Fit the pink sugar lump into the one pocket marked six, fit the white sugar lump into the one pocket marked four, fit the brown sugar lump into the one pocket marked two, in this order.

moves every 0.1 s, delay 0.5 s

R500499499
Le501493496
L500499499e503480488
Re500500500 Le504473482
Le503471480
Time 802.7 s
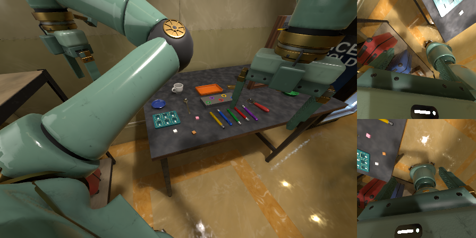C544 R541547302499600500582501442110e584502244 L426544336500600499582500442110e490516318

L500499500e500470479
Le498466475
Le495466474
L500498499501500500500e491467474
L501499500501500500460e489470475
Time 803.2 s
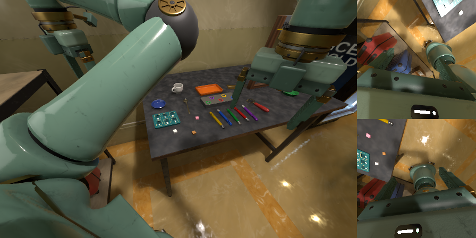C544 R541547302499600500582501442110e584502244 L426544336500600499582499442110e491506312

L509503502500498501460e498485482
L519508505499496501460e509502491
L530513509498493501470e517512494
R500500500 L539517511497492501500e517510490
L543519512497491501500e504492481
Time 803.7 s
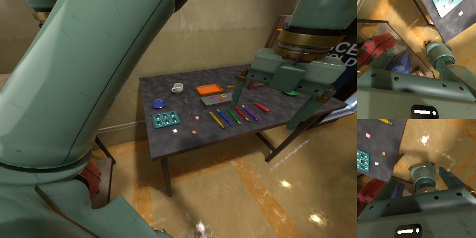C544 R541547302499600500582501442110e584502244 L426544336500600499582500442099e487488298

L543519512498491500500e494482479
L544520512498492500500e495488487
L545521513498492500500e499496495
L544521512498491500500e503503501
L543521511498491500500e506509506
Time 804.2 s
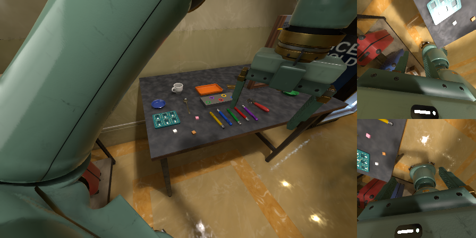C544 R541547302499600500582501442110e583502244 L443552341497600494588500453040e493489291

L543521512497491500500e507512509
L543522512497491499500e507515513
L542523512497491499500e508517513
L542524512497491499500e508519514
L542524511497491499500e507520514
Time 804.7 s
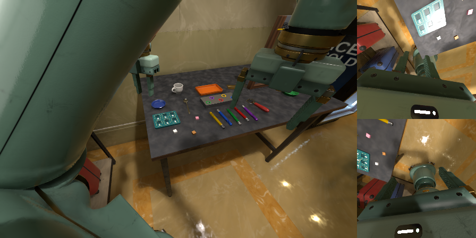C544 R541547302500600500582501442110e584502244 L467564348496599490595501468040e494488289

L541524511497491499500e505521516
L541525512497491499500e503522518
L540527512497491499500e504527519
L539529511497491499500
L536530510497491499500
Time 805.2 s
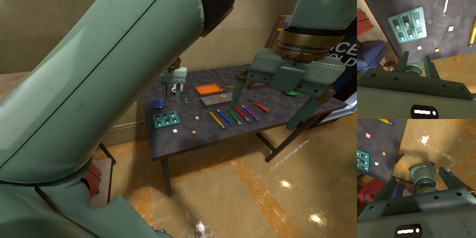C544 R541547302500600500582501442110e584502244 L490577355497599483599500485040e498498296

L529529509498491499500
L520526507498492499500
L512519503498494499500
L505512502499496499500e502515504
L501506501
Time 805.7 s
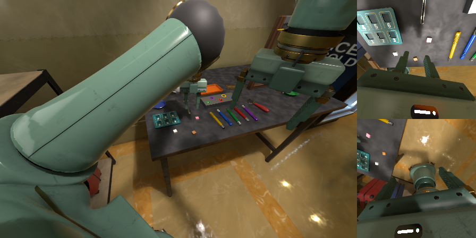C544 R541547302500600501582501442110e584502244 L512593361500597477600500502040e500514307

hold
hold
hold
hold
hold
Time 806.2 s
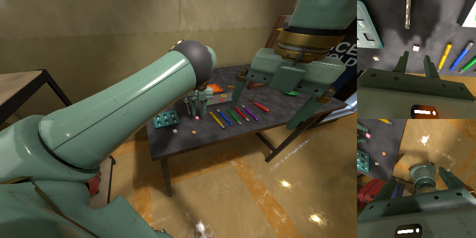C544 R541547302499600500582501442110e584502244 L518602363503597474599500511040e500523311

L497509500500499500494
L496517500500499500487
L497515500
L499508500
hold
hold
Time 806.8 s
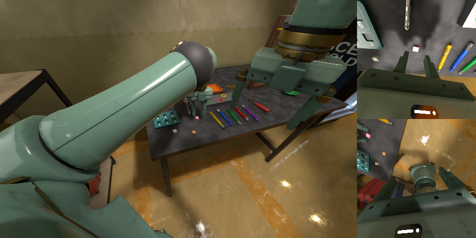C544 R541547302499600500582501442110e583502244 L518602363503597475599500512040e500524311

L500500500500500500473
hold
hold
hold
L499498499
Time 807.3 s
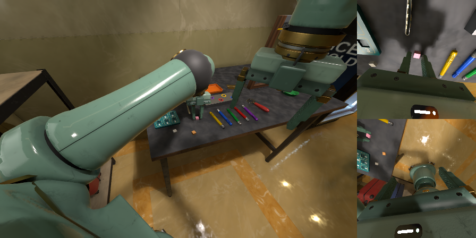C544 R541547302499600500582501442110e584502244 L517608363503597474599500512027e500527312

L498493500
L495486501500499500500
L485482503500498500500
L476480506500497500500
L467484508500496500500
L461489510500496500500e487487509
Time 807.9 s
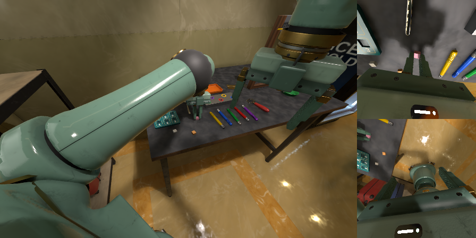C544 R541547302499600500582501442110e583502244 L517607363503597474599500512015e500526312

L458494511500496500500e485490511
L459499510500496501500e486495511
L464505509500496501500
L470508508500496501500
L480510505500497500500
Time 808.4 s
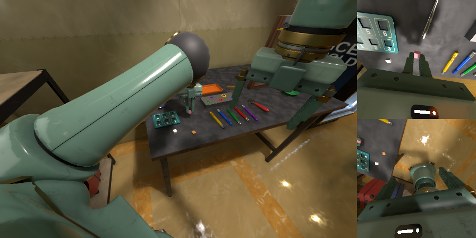C544 R541547302499600500582501442110e583502244 L503598367505597475598499518015e496519314

L489510502500497500500
L495507501501497500500e503508500
L498504500e505508499
hold
hold
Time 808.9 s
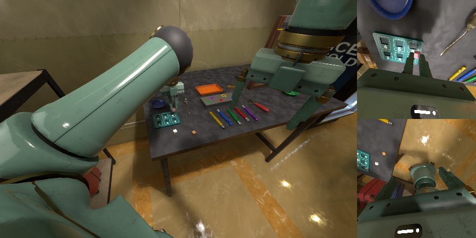C544 R541547302499600500582501442110e584502244 L485601372507596474597500525015e489519320

hold
hold
hold
hold
L500499499
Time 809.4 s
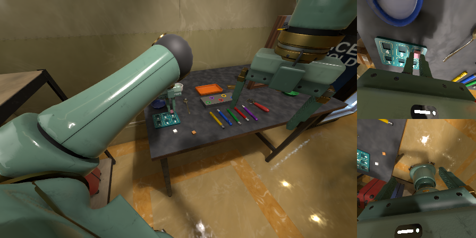C544 R541547302500600500582501442110e584502244 L484604372507597475596500528015e490522320

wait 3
L500501498500499500500
L501503497
L501504498
L500504499
L500504499
L500504499500500500512
hold
hold
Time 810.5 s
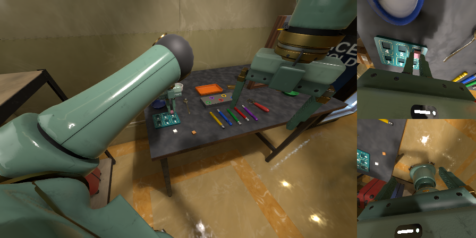C544 R541547302500600500582501442110e584502244 L484605371508597476596500529015e491522320

hold
L499498499500500500509
L500493498
L501487495500499500500
L502483485500497500500
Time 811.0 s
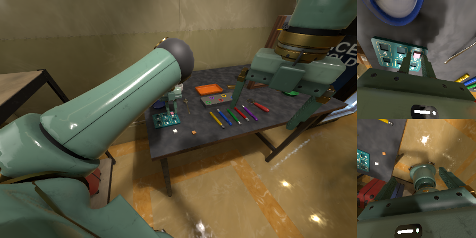C544 R541547302499600500582501442110e584502244 L484607371508597475596500529027e491523320

L503482475500496500500
L505486466500496500500
L506493460499495501500
L506501459499495501500e518487471
L506506460499496500500e507481477
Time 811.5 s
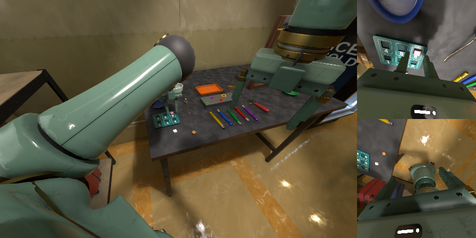C544 R541547302500600500582501442110e584502244 L485603369508597476595500530036e493519316

L505510467499496500500e500480485
L504514475499496500500e499488492
L502512486499497500500e500496497
L500509493500498500500e501502500
R500500500
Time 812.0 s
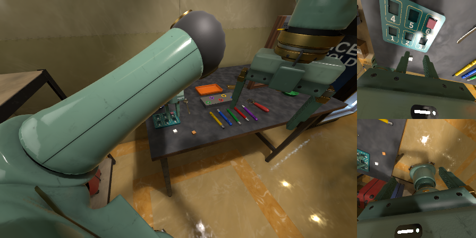C544 R541547302499600500582501442110e584502244 L488599350510597477592500538036e502510301

hold
L500499500
hold
L500500499500500500497
L500503499
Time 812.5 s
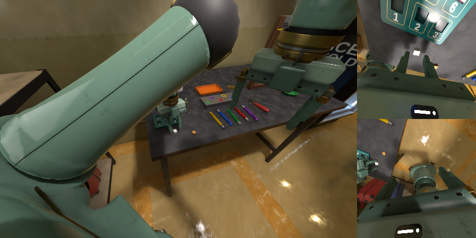C544 R541547302499600500582501442110e584502244 L489605340511597477590500544036e502507299

L500505498500500500494
L499505498
L499504499
L500502500
hold
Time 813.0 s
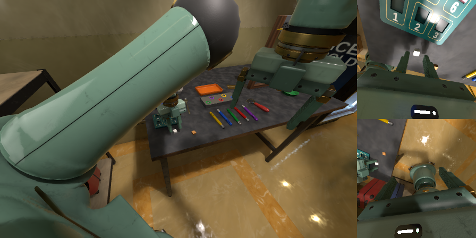C544 R541547302499600500582501442110e584502244 L489605341511597477590500544033e502508299

hold
L500500499500500500473
hold
hold
hold
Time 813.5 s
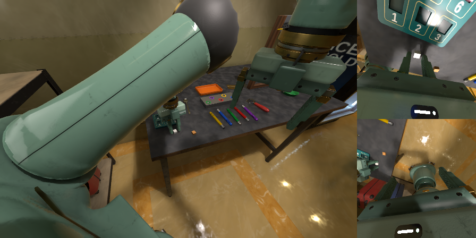C544 R541547302499600500582501442110e584502244 L489608340511597477590500544027e502509300

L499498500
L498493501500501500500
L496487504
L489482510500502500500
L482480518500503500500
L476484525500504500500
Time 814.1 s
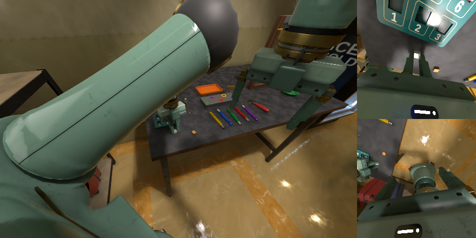C544 R541547302499600500582501442110e584502244 L489607340511597477590500544015e502509300

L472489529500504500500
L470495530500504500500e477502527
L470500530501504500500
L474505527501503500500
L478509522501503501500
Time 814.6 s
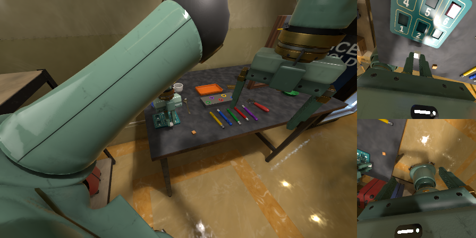C544 R541547302499600501582501442110e584502244 L482599348510597476592500539016e497506305

L486511514501504500500e495518513
L492510507501504500500e500516508
L497507503e502510503
L499504501500501500500e501505501
Le500501500
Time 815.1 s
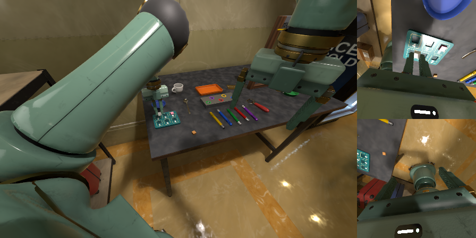C544 R541547302500600500582501442110e584502244 L467600363508596475595500533015e486511319

hold
hold
L500501498
L501503498
L501504498
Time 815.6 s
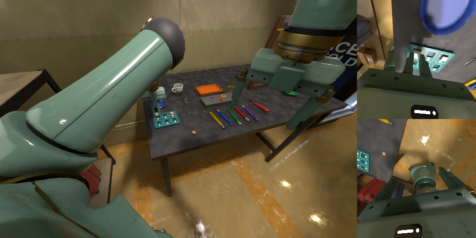C544 R541547302500600500582501442110e584502244 L465604366507597475596500529015e486516321

L500504499
L500504499
L500503500500500500512
L500502500
hold
hold
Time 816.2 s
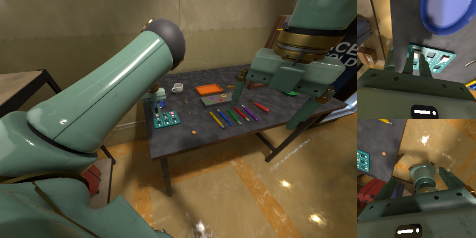C544 R541547302500600500582501442110e584502244 L465605365507596475596500529015e486517321

L500498499500500500509
L503492497
L507485495499499500500
L518482488498496499500
L530484481496495498500
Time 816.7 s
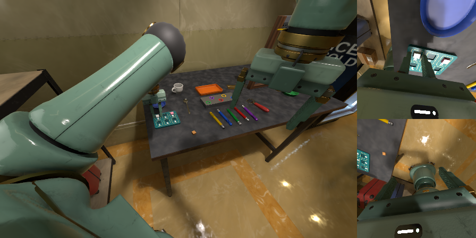C544 R541547302500600500582501442110e584502244 L465607365507596475596500529027e486518321

L539487477496494498500
L543491474495494498500e515487478
L545496472495494498500e515490478
L545500473495494498500e514494480
L546504473495494498500
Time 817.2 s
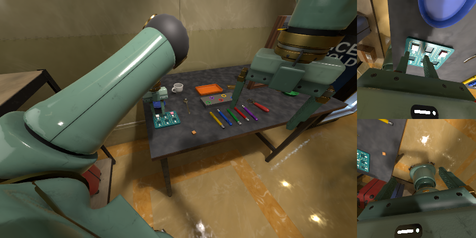C544 R541547302500600500582501442110e584502244 L472601361509596473595500532036e490512316

L545506474495494497500
L538509477496494497500
L529511482496494497500
L518511489497495498500
L508509495498497499500
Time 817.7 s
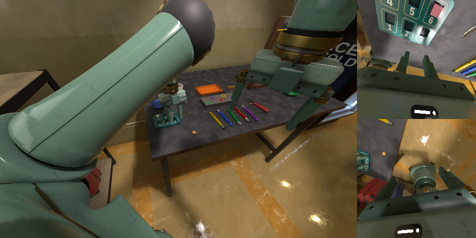C544 R541547302500600500582501442110e584502244 L495599347515593467590501543036e499508304

hold
hold
hold
L500500500
L500500500500500499497
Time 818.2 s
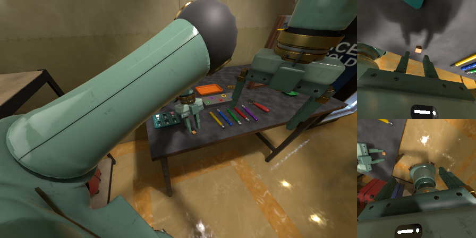C544 R541547302500600500582501442110e584502244 L511604338522590463586501552036e503511301

L499503500500500499497
L499505500500500500494
L500505500
L500504500
L499502500
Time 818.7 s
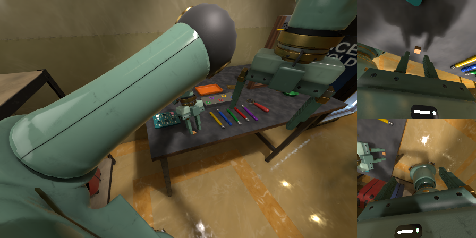C544 R541547302499600500582501442110e584502244 L512605338523590462585500552033e503511301

hold
hold
L500500499500500500473
hold
hold
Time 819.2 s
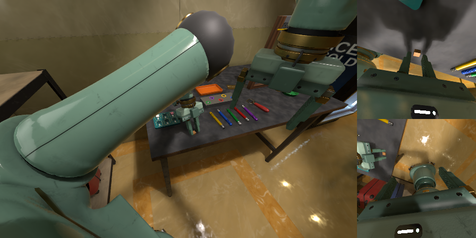C544 R541547302499600500582501442110e584502244 L511608338523590462585500552027e503513302

hold
L500498500
L498492501500501500500
L494486503501502500500
L485482507501504500500
L475481512500505500500e487489510
L467485518500506500500e482492518
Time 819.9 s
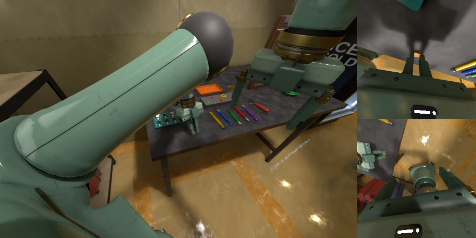C544 R541547302499600500582501442110e584502244 L511608338523590462585500552015e503513302

L461490521500506500500
L460496522500506500500
L460501522500506501500
Re500499500 L465506519500506501500e489515520
L471509516501506500500e492517516
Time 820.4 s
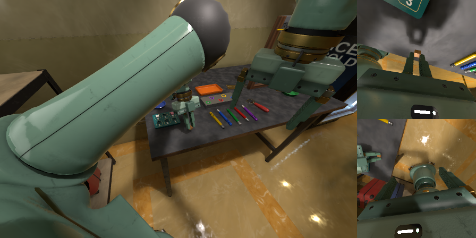C544 R541547302499600500582501442110e584502244 L503599343521590462588500547015e497508306

L480511510501506500500e495516512
L489511505500506501500e501516506
L495507502500504501500e504513502
L498504500501502500500e505508499
L499501500501501500500
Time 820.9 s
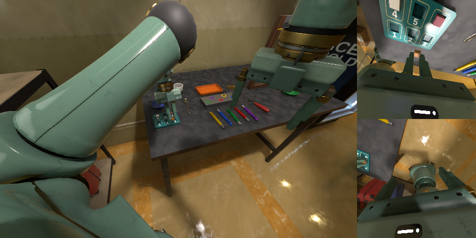C544 R541547302499600501582501442110e584502244 L483599354516590459593500536015e489514318

hold
hold
hold
L500501500
L500503501
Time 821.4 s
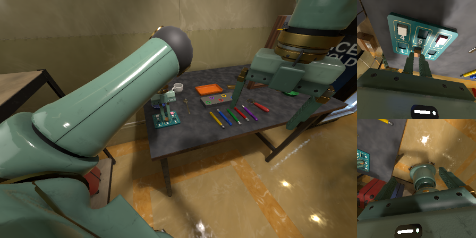C544 R541547302499600500582501442110e584502244 L478604356512590458596500529015e490519319

L500504500
L500503500
L500503500
L500503499500500499512
hold
L500500500500500500500
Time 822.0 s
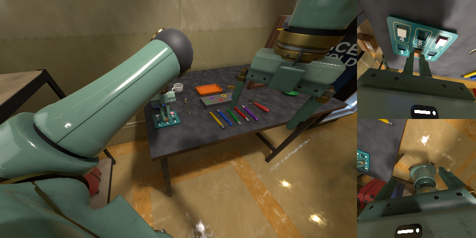C544 R541547302500600500582501442110e584502244 L478604357512590458596500528015e490520319

hold
L499498500500500500508
L499493500
L499486500500500500533
L499477502
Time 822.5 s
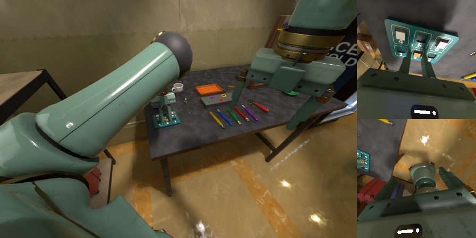C544 R541547302500600500582501442110e584502244 L478606357513590458596500528027e490521320

L499469504500500500536
L497465507
L496465509500500500513
L497472507
L499480504
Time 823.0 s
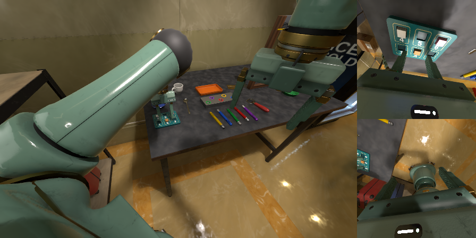C544 R541547302499600500582501442110e584502244 L478602357512590458596500528068e490517319

L499489502
hold
hold
hold
hold
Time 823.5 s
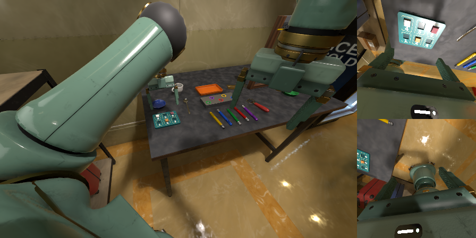C544 R541547302500600500582501442110e584502244 L477585361512590458596500528110e486509318

hold
hold
hold
hold
hold
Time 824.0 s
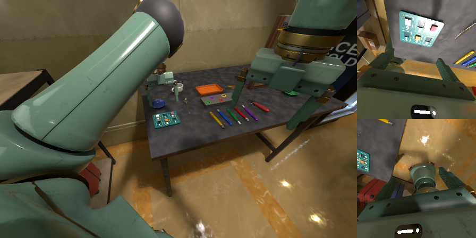C544 R541547302499600500582501442110e584502244 L477583362512590458596500528110e485509319

hold
hold
hold
hold
hold
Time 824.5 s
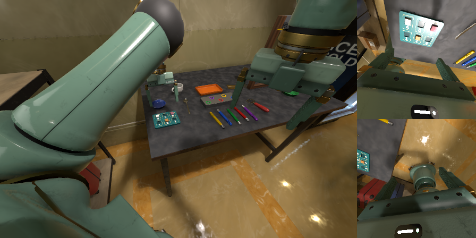C544 R541547302499600500582501442110e584502244 L477584362512590458596500528110e485509319

done
